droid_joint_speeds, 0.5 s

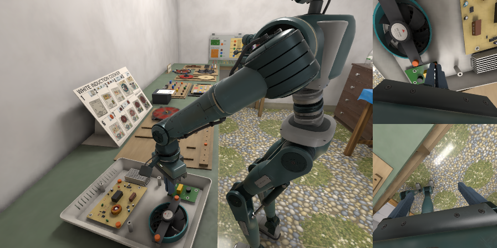R joints 113 66 -119 122 -86 79 -127, 378 -282 981, 0 0 -100, 0 -100 0, 110. L joints 75 111 -114 105 -95 51 -103, 191 564 819, 1 0 -100, 99 -15 1, 4. Torso joints 424. Base. Camera -131 849 1275, 58 -66 -47, -75 -66 -1

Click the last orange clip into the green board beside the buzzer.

[0.00, 0.00, 0.00, 0.00, 0.00, 0.00, 0.00, 0.00, -0.05, 0.04, 0.26, 0.58, -0.27, 0.29, 0.57, 0.66, -0.001, 0.000, 0.000, 0.000]
